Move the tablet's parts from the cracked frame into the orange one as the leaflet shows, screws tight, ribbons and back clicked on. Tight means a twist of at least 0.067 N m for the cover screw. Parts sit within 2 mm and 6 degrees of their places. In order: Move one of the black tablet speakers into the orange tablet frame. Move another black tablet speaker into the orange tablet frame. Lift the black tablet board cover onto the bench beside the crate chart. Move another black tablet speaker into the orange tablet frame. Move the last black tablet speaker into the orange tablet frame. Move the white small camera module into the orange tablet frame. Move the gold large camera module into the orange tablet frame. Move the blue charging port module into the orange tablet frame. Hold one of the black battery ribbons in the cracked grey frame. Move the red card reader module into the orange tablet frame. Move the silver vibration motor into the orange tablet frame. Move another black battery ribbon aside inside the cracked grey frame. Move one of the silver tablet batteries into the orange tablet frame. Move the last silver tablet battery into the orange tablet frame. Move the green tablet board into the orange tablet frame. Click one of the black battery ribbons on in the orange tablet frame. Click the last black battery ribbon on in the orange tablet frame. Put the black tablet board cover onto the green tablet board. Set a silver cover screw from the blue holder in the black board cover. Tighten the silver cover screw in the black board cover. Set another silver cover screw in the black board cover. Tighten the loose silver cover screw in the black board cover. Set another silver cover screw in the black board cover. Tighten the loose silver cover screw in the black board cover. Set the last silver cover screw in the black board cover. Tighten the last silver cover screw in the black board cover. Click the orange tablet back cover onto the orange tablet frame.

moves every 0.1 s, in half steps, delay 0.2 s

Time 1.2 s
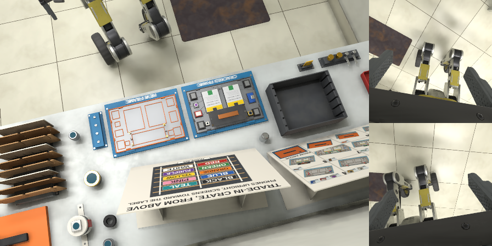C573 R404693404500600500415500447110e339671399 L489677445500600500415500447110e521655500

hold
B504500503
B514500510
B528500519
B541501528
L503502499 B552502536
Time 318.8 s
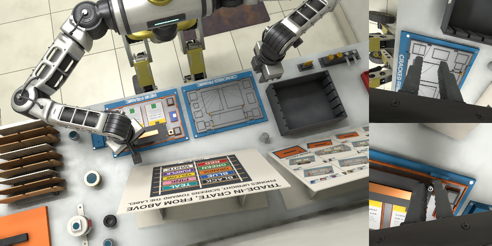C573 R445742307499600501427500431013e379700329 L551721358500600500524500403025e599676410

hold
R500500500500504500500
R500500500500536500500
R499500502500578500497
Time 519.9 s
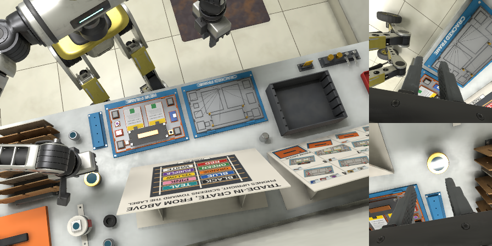C573 R418714279500600501402500482046e348675290 L509698377500600500558500419025e534654444

R465498465499532502500
R464500467499532502500
R463500466498532499500
R463500466498532499500
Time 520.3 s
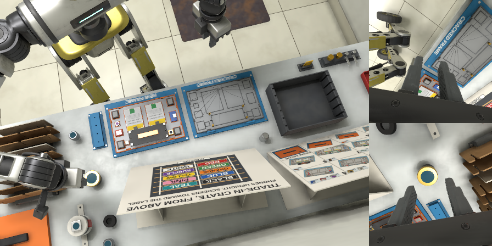C573 R410714271500600500400500506046e343675292 L509698377500600500558500419025e534654444

R461500465500532500500
R461500465500532500500
R460500467500532500500
R456500465500532500500
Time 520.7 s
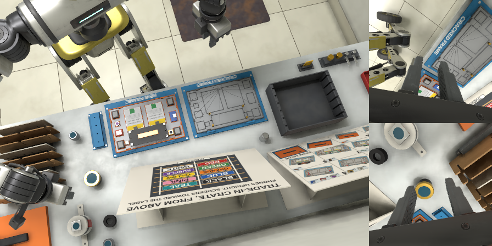C573 R402714264500600500405500530046e338674295 L509698377500600500558500419025e534654444

R453502464500532500500
R450502460499532502500
R449504458499532502500
R447506457500532500500
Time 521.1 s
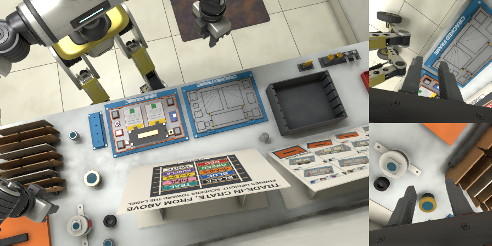C573 R392714256500600500415500552046e334673297 L509698377500600500558500419025e534654444

R447508457500532500500
R445508456500532500500
R445508456498532499500
R444510458497532501500
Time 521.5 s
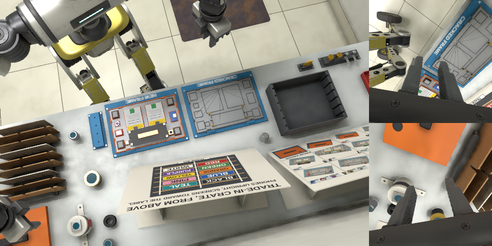C573 R380716247500600501430500571046e332673299 L509698377500600500558500419025e534654444

R447510461499532502500
R448512464500532500500
R451512467500532500500
R455514469500532500500
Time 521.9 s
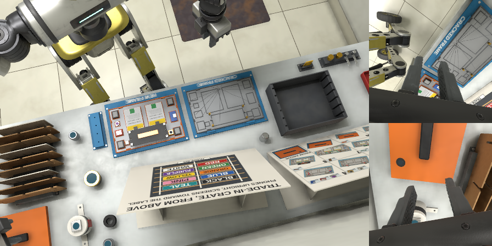C573 R368718238500600500449500586046e331673299 L509698377500600500558500419025e534654444

R463514475499532502500
R469516482499530502500
R472518490498522499500
R475522493498512499500
